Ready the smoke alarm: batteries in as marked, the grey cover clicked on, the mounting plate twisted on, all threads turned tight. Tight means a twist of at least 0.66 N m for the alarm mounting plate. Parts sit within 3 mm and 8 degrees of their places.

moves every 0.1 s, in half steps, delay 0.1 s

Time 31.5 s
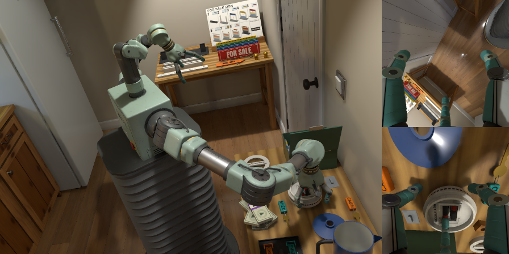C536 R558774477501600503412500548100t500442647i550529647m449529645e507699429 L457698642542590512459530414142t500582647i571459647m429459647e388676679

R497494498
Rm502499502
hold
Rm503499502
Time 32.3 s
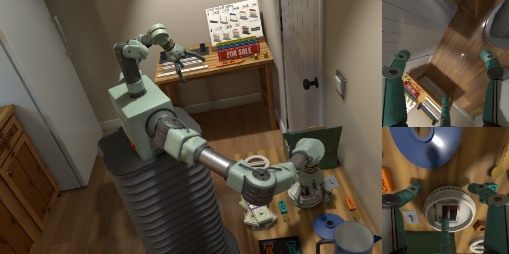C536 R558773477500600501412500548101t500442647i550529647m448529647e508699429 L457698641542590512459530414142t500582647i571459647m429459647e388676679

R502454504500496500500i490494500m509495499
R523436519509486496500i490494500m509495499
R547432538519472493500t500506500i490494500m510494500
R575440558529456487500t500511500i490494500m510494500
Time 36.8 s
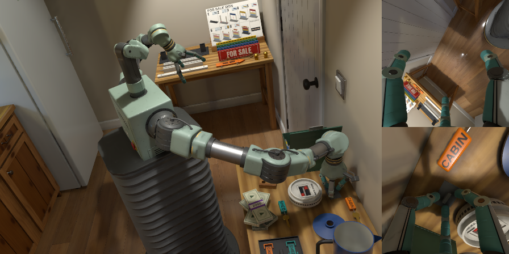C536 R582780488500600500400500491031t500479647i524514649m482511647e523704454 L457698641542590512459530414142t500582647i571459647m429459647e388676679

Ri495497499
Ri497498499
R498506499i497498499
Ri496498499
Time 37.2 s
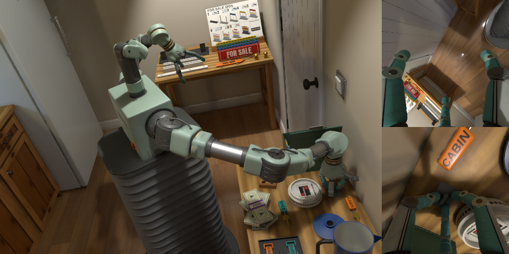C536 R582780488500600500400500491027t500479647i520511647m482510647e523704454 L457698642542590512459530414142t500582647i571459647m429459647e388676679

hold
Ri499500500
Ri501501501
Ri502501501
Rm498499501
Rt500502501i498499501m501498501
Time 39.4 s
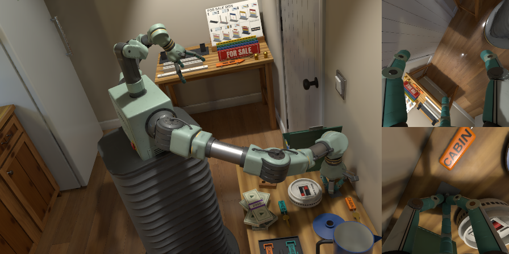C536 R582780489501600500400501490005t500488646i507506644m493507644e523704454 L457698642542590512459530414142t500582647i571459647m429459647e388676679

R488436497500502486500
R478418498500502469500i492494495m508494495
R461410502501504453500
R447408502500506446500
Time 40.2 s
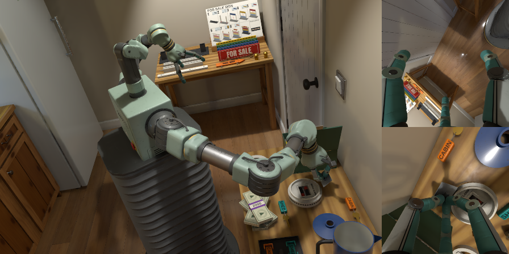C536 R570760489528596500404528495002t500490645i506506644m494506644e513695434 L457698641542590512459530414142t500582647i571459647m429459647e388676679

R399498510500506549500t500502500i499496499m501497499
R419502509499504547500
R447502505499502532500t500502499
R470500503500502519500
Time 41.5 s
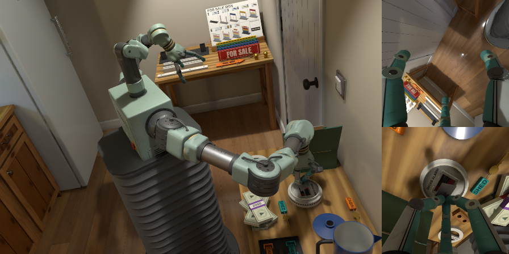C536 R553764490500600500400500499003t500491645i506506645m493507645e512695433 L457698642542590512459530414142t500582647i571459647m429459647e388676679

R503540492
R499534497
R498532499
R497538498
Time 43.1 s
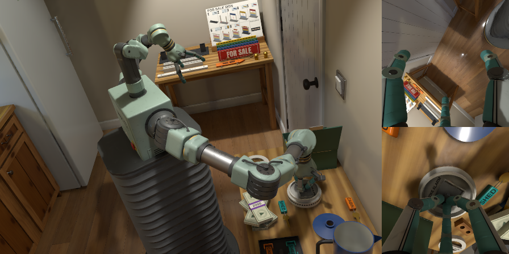C536 R555771488501600500400501500004t500489645i506507644m494508644e512698433 L457698642542590512459530414142t500582647i571459647m429459647e388676679

R495530497
R495544497
R494554499
R492556497
R492552497
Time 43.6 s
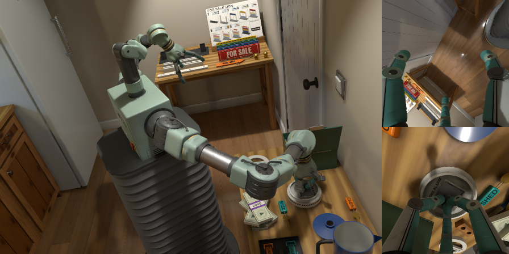C536 R555772488503600501400503500005t500490644i506509644m494509644e511699433 L456698642542590512459530414142t500582647i571459647m429459647e388676679

R493530496
R493510496
R492506497
R492506497
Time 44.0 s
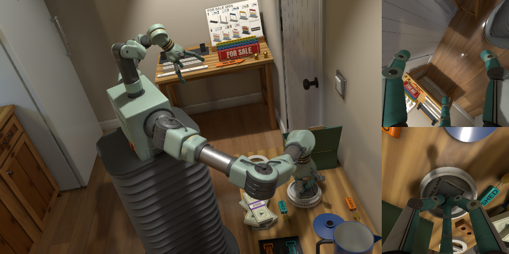C536 R555772488503600500400503500005t500490644i506509644m494509644e512699434 L456699642542590512459530414142t500582647i571459647m429459647e388676679

hold
hold
hold
hold
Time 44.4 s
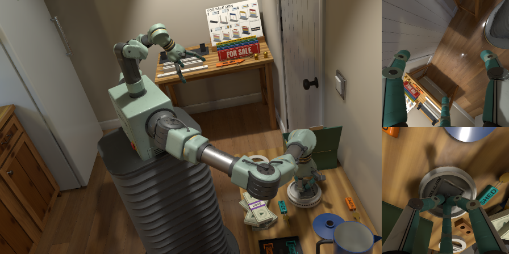C536 R555771488501600500400501500005t500489645i506508644m494508644e512699433 L457698642542590512459530414142t500582647i571459647m429459647e388676679

R497500498
R497492498
R494492499
R492492497
R490494496t500510495m508492495
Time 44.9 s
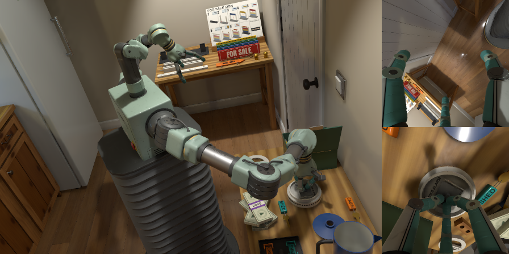C536 R555771488501600500400501500004t500489646i506507644m493507644e512698433 L457698642542590512459530414142t500582647i571459647m429459647e388676679

Ri492492494
hold
Ri493493495m507493495
hold
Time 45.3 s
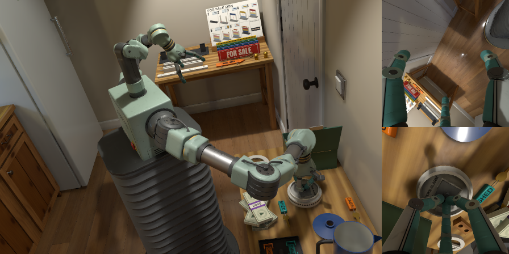C536 R554771488500600500400500500003t500489646i505506644m494506644e511698433 L457698641542590512459530414142t500582647i571459647m429459647e388676679

hold
Rt500507496i494494496m505495496
R498500496t500502499i498498499m502498499
R498504496t500499500i501500500m499500500
R498512496t500498500i502501500m498501500e504500505
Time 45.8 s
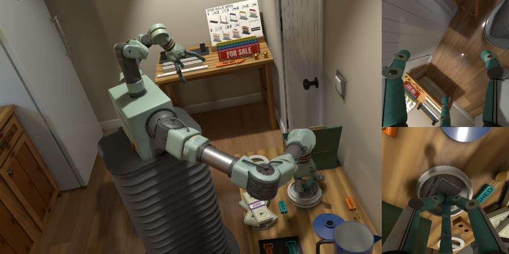C536 R554771488500600500400500500003t500488646i506506644m494506644e511698433 L457698641542590512459530414142t500582647i571459647m429459647e388676679

R495520497t500497500i503502500m497502500
R494528494t500496500i504503500m496503500
R493532493t500493500i509503501m492503501
R491538492t500491501i511503502m490503502
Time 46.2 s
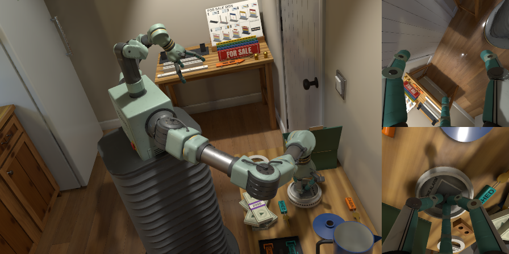C536 R554772487501600500400501500009t500486645i508508644m491508644e511698433 L457698642542590512459530414142t500582647i571459647m429459647e388676679

R491536492t500490503i513503503m489503503
R493530493t500490505i514504505m487504505
R496514495t500493504i508502504m492502504
R499498497t500498502i500498501m499499501
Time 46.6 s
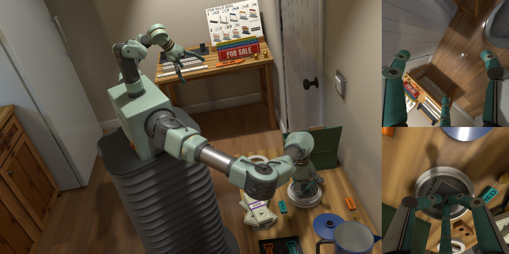C536 R554773487503600501400503500013t500484643i511508642m489508642e511698432 L456698642542590512459530414142t500582647i571459647m429459647e388676679

R501494498t500503500i494496498m505496498
Rt500504499i492495497m507495497
Rt500504499i493495497m507495497
hold
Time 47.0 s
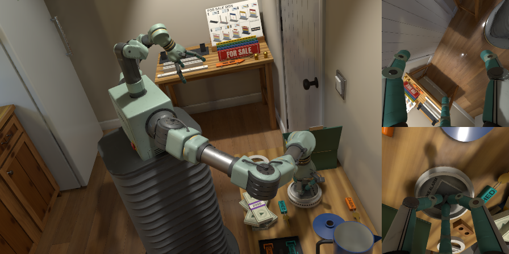C536 R554773487501600500400501500009t500485643i509507642m490507642e511698433 L458699642542590512459530414142t500582647i571459647m429459647e388676679

Rt500502500i499498500m501498500
Rt500500501i502500502m498500502
R497494501t500500501i503500502m497501502
R497478501t500494501i508504503m492504503
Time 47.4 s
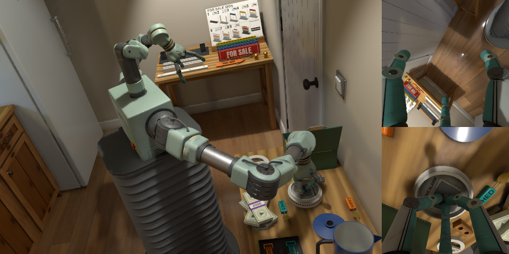C536 R554772487501600500400501500007t500484644i507506643m492505643e511698433 L457698641542590512459530414142t500582647i571459647m429459647e388676679

R493458503t500484502i519510504m482510504
R475444510501492498500t500478502i524513503m477513503
R450442523502484497500t500482501i520511501m481511501
R420452538503472495500
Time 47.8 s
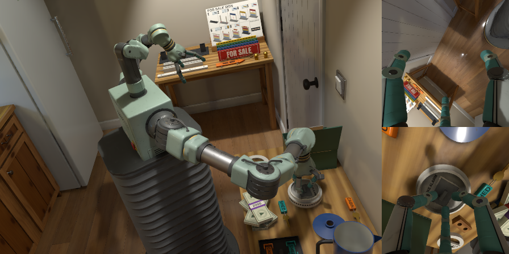C536 R553768488501600500400501499041t500469647i523514647m477514647e511696432 L457698641542590512459530414142t500582647i571459647m429459647e388676679

R397464552504464493500
R384472558504460493500
R378478563504458493500
R381482570503456492500
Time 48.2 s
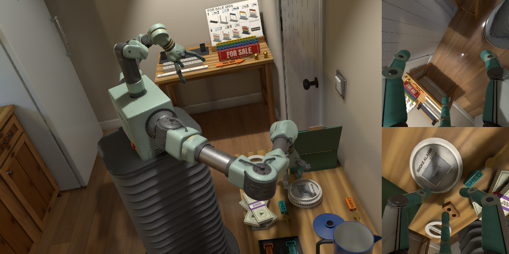C536 R540762495504600502402504482064t500460647i535520647m466520646e509694429 L457698641542590512459530414142t500582647i571459647m429459647e388676679

R388486579504454490500
R401492591504450490500
R416498605504450490500e561522592
R436506618502450489500
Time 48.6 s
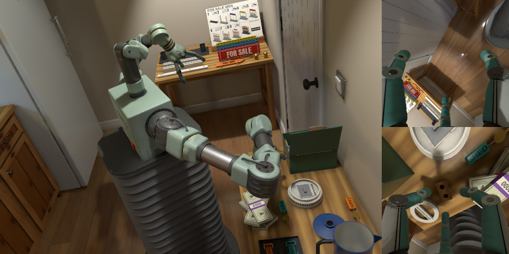C536 R523759507508600505409510459065t500460647i535520647m465520646e512696434 L457698641542590512459530414142t500582647i571459647m429459647e388676679

R455512625502452489500
R474518625500454488500
R486520621500458488500
R494518600501466491500
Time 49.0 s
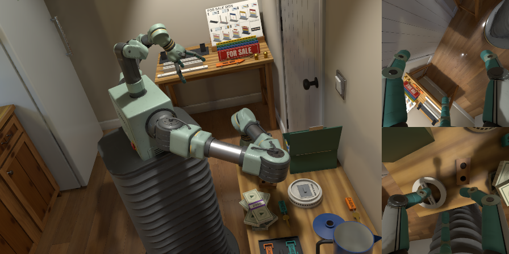C536 R515761526512599508424515437065t500460647i535520647m465520646e523700453 L457699642542590512459530414142t500582647i571459647m429459647e388676679

R499514577501474494500
R499508547
hold
hold
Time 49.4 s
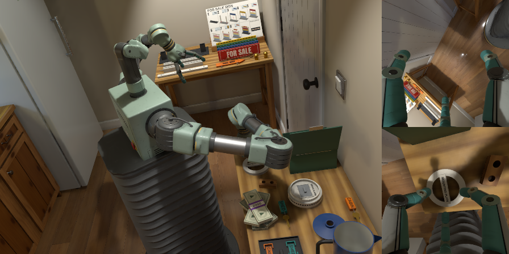C536 R515764540514598510436517425065t500460647i535520647m465520646e528703467 L457699642542590512459530414142t500582647i571459647m429459647e388676679

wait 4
R499498497
hold
hold
R501514498494500506500t500492500i507504500m493504500
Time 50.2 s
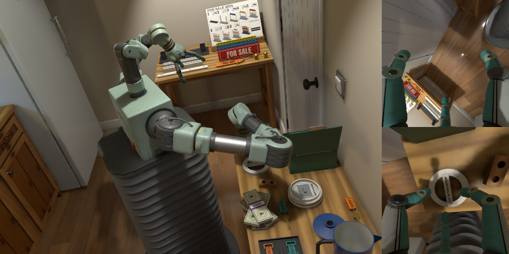C536 R515764541515598511436518425065t500460647i535520647m465520646e528703468 L457699642542590512459530414142t500582647i571459647m429459647e388676679

R504530498490500513500t500483500i514508500m485508500
R507550500484500518500t500477500i520512500m479512500
R507560500484500523500t500475500i523513500m477513500
R506560501486500519500t500481500i518510500m483510500
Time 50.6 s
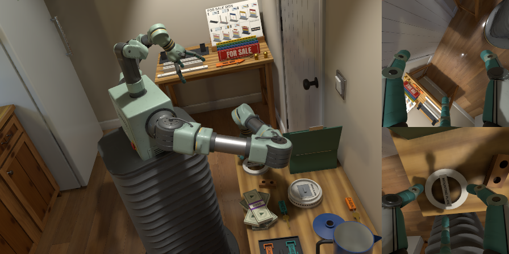C536 R515769541508600505435509424103t500440647i551530647m449530647e528704470 L457698642542590512459530414142t500582647i571459647m429459647e388676679

R503554499490500513500
R501544498t500496499
R498538499
R499526497
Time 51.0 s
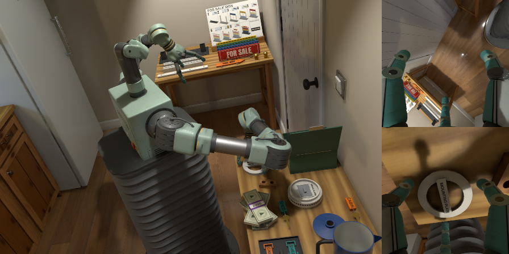C536 R516779541501600500435500424134t500425647i565537647m436537647e527710473 L457699642542590512459530414142t500582647i571459647m429459647e388676679

R499514497500500500500
hold
hold
hold
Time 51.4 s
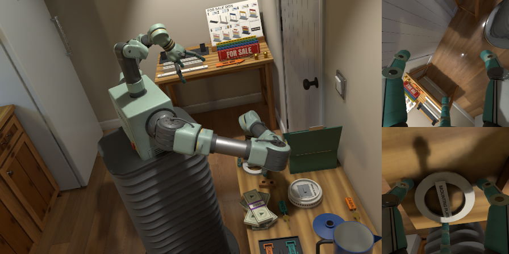C536 R516781541501600500435500424134t500425646i565537647m436537647e527711473 L457698642542590512459530414142t500582647i571459647m429459647e388676679

Rt500505500i497499499m503498499
Rt500513500i491495499m510494499
Ri490495500m510494500
Rt500508500i491495500m505497500
Rt500494500i498499500
Rt500505502i485491501m516490501
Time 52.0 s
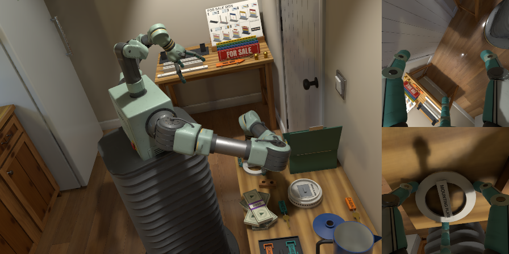C536 R516781541501600500435500424115t500435646i557533646m443533646e527711473 L457699642542590512459530414142t500582647i571459647m429459647e388676679

Rt500519502i471483500m531482499
Rt500530500i460478495m540478494
hold
hold
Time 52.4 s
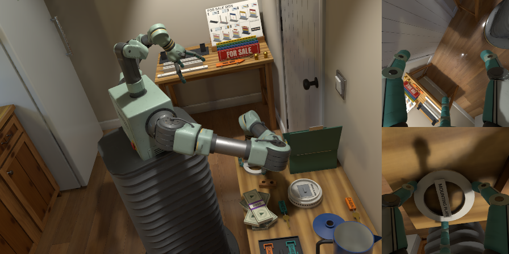C536 R516780541501600499435500424111t500434647i555531647m446530647e527711473 L457698642542590512459530414142t500582647i571459647m429459647e388676679

hold
hold
R497476498
R492456495
R466438483502504501500
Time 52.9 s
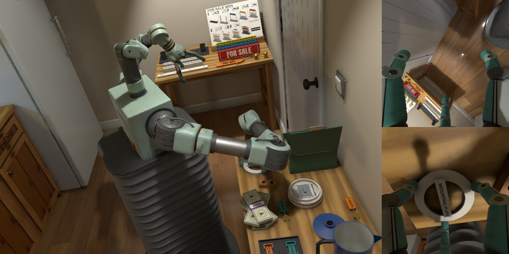C536 R516779541501600499435500424111t500434647i554531647m446530647e527710473 L457699642542590512459530414142t500582647i571459647m429459647e388676679

R437436468502508501500
R408440450500512500500
R399444435500514500500
R424446413499516502500
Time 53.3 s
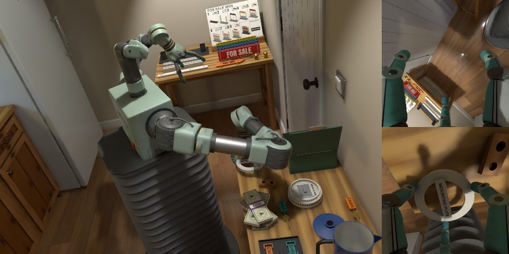C536 R506770537501600500432501426111t500434647i554531647m446530647e528707471 L457699642542590512459530414142t500582647i571459647m429459647e388676679

R466448396499518502500
R517452386499518502500
R556458384500518500500
R582464391500516500500
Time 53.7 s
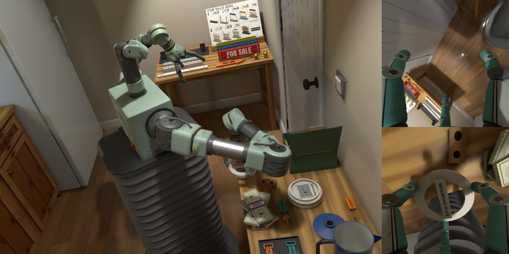C536 R501762521500600500426500433111t500434647i554531647m446530647e525703458 L457699642542590512459530414142t500582647i571459647m429459647e388676679

R598470396500516500500
R608474405500514500500
R616478412500514500500
R623482423500514500500
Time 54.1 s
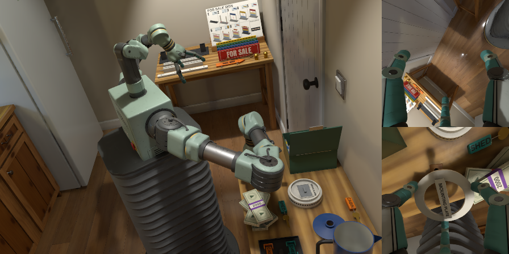C536 R516758505500600500420500440111t500434647i554531647m446530647e515695437 L457698641542590512459530414142t500582647i571459647m429459647e388676679

R628486431498516499500
R630490442498514499500
R625492450498514499500
R607494460501512498500
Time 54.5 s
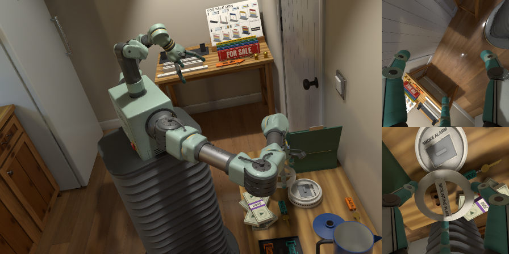C536 R536756495500600499416499446111t500434647i554531647m446530647e510691430 L457698641542590512459530414142t500582647i571459647m429459647e388676679

R583496472
R551496482501506498500
hold
hold
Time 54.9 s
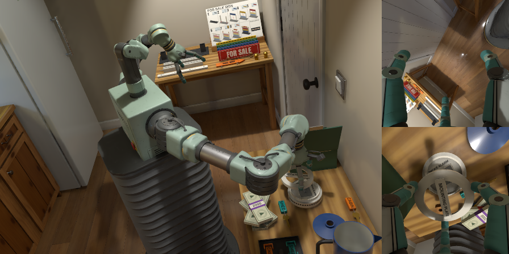C536 R549756490500600500413500450111t500434647i554531647m446530647e511690431 L457698641542590512459530414142t500582647i571459647m429459647e388676679

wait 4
R497498501
R496498502
hold
hold
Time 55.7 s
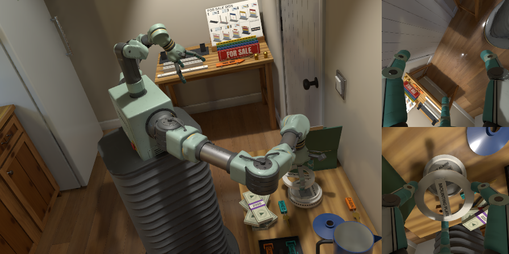C536 R550756490500600500413500451111t500434647i554531647m446530647e511690431 L457698641542590512459530414142t500582647i571459647m429459647e388676679

hold
R501514494496500491500
R505532489494500482500
R507546485493500477500
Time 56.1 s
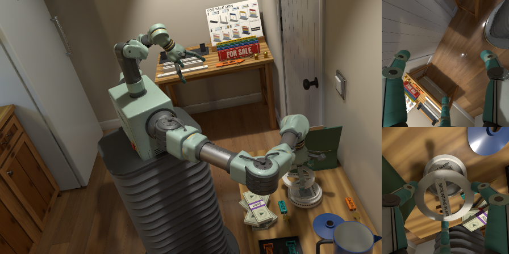C536 R550757490502600499413501451111t500434647i554531647m446530647e511690431 L457698641542590512459530414142t500582647i571459647m429459647e388676679

R508552486494500475500
R506548490495500481500
R504542493
R506528494
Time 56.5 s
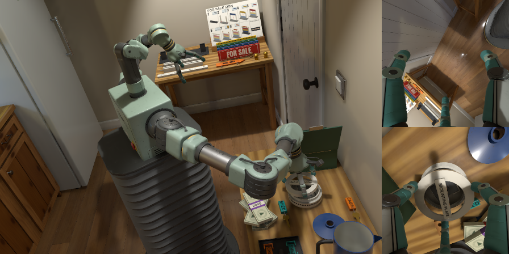C536 R552765488514599496414510451111t500434647i554531647m446530647e509693430 L457698641542590512459530414142t500582647i571459647m429459647e388676679

R511514497499500497500
R517504496
R517500496500500500500
R517502496501500506500
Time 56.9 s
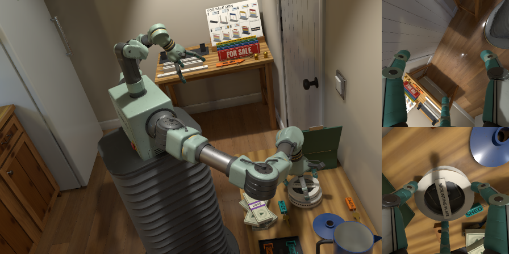C536 R554768487515599495414511450111t500434647i554531647m446530647e510695430 L457698641542590512459530414142t500582647i571459647m429459647e388676679

R514502497503500511500
R513510498503500518500
R510514499504500524500
R506514499
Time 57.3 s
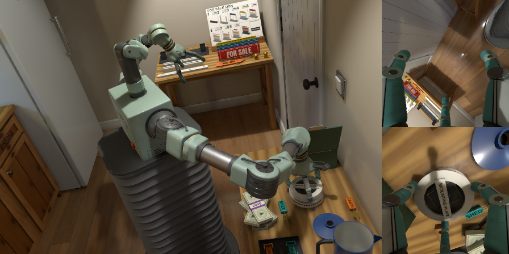C536 R556769487509600496413506451111t500434647i554531647m446530647e511695432 L457698641542590512459530414142t500582647i571459647m429459647e388676679

R503508499503500511500
R498502499
hold
hold
